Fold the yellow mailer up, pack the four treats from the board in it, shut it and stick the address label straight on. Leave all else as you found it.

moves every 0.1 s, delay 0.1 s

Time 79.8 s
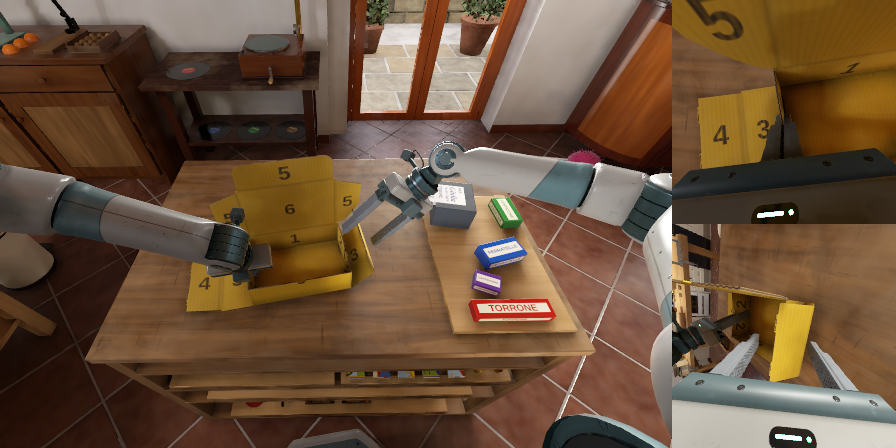C549 R513648368433573488572568513092e619582322 L443672359493592539599500517002e379563320 E491549

R517503503
R500519499
R486530497
R476535495
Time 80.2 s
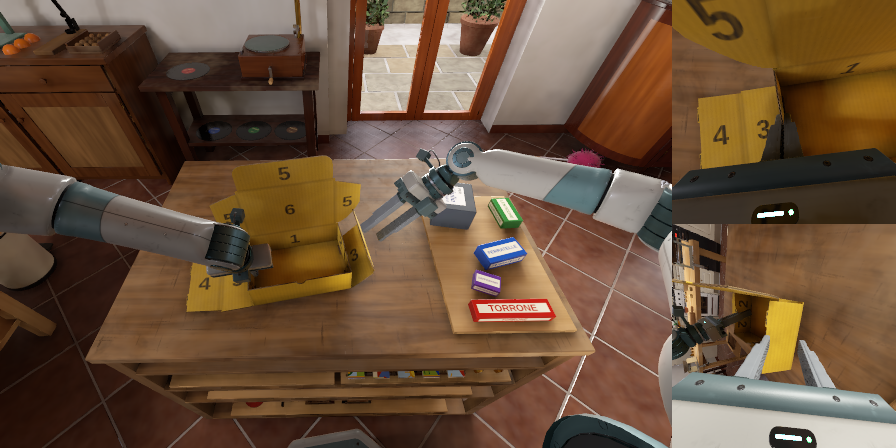C549 R519649369430570488569571512052e624583318 L443673359493592539599500517002e379563320 E491549

R472533494
R474518494
R477503495
R479491495
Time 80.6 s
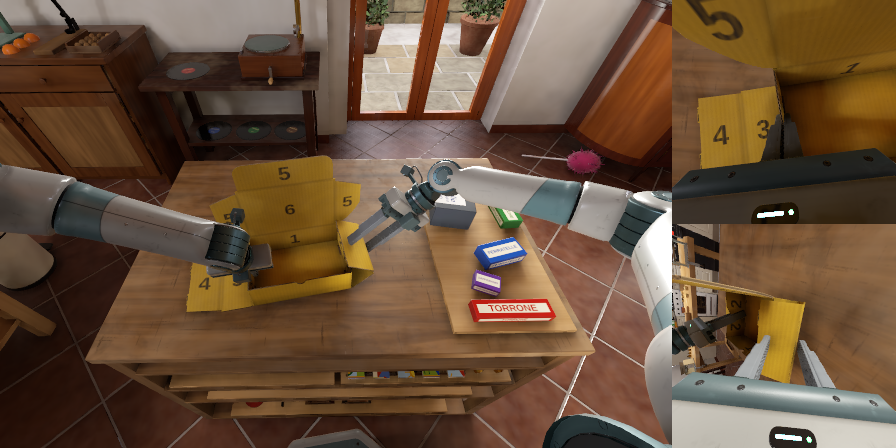C549 R510658368430570488569571512052e618589320 L444673359493592539599500517002e379563320 E491549

R479488495500500499497e491493510
R480492495500500496500e488490513
R482498496501500493500e485488516
R486502497502500490500
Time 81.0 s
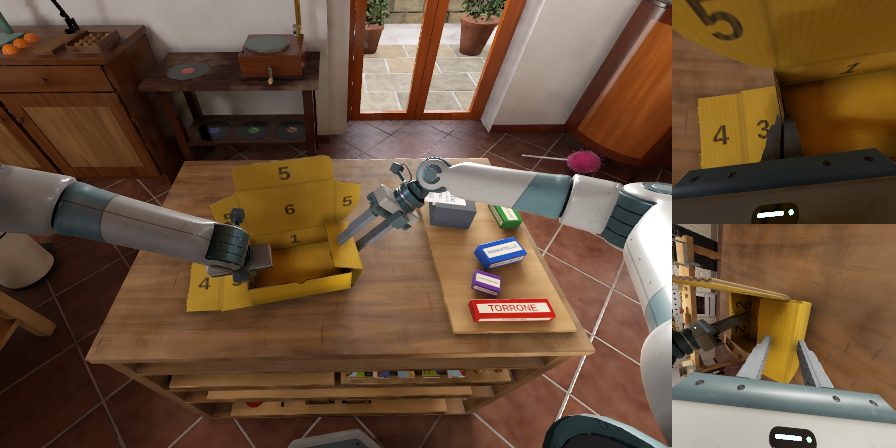C549 R504656367432572488571569512049e615587323 L444672359493592539599500517002e379563320 E491549

R490505498503500488500
R492509498503500484500
R493512498504500482500
R494510499503500485500
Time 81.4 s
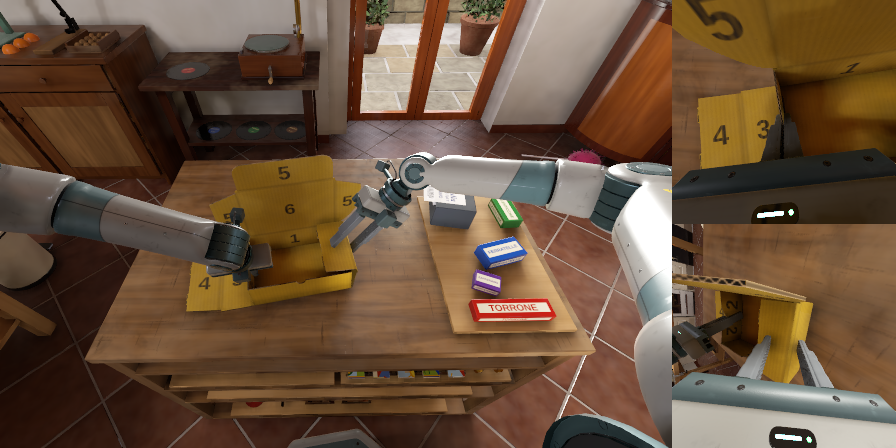C549 R501657366443582490580558514049e610583329 L444672359493592539599500517002e379563320 E491549

hold
hold
R500501500500500499497
R500500500500500500496
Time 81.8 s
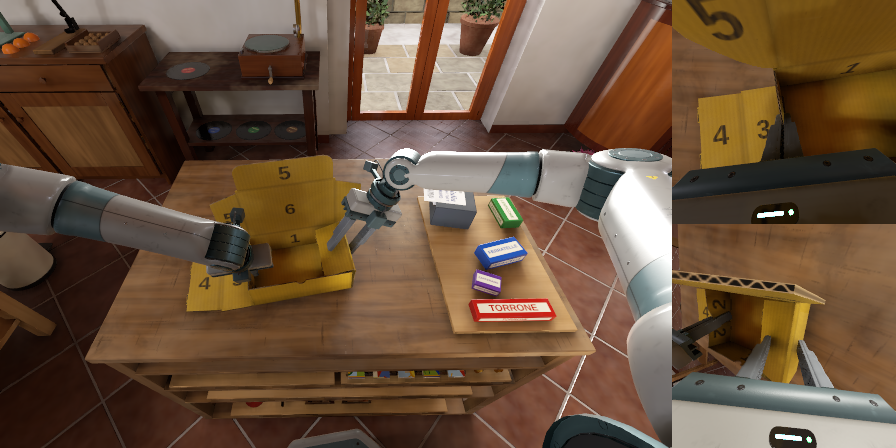C549 R500659366452587491586549515049e605579333 L444672359493592539599500517002e379563320 E491549

R500500499500500500509
hold
hold
hold
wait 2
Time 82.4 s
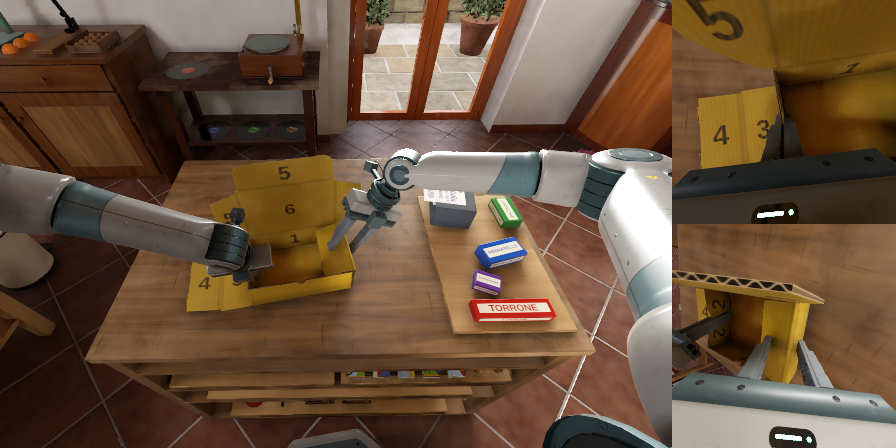C549 R500659366452587491586549515048e605579333 L444672359493592539599500517002e379563320 E491549

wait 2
R499506499502500493500
R498512499503500485500
R498516499504500479500
R499518500505500476494
